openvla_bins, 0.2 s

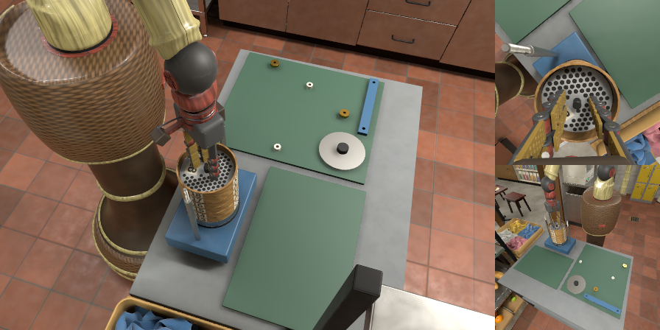R -86 0 856, 0 54 84, 63 65 -42, 36. Base. Camera 959, 0 -54 -84

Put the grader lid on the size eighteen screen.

129 123 120 128 128 128 71 128 128 128
